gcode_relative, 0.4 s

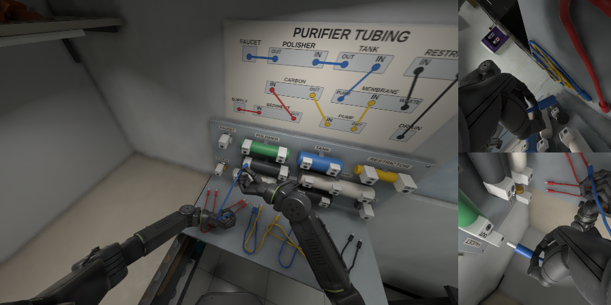R 480 -42 342, 65 60 46, 18 47 -86, 0, tips 14 38 91, 15 52 92, 5 38 53, -9 36 47, -18 35 43. L 435 -24 91, 57 -82 -2, 82 56 12, 1, tips 15 -28 91, 16 -46 92, 5 -37 62, -9 -33 56, -18 -33 50. Base. Head 0 44. Camera 135 0 746, 72 0 -69, 0 -100 0

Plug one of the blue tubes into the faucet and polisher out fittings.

T1 G91 G1 X10.1 Y7.7 Z-8.4 A7.7 B-2.6 C0.3 S0.1
T2 G91 G1 X11.0 Y8.4 Z33.1 A0.1 B-9.2 C-0.8 S0.0
T2 M100 (thumb) 0.1 -5.5 -1.5
T2 M100 (index) 0.7 5.0 -1.9
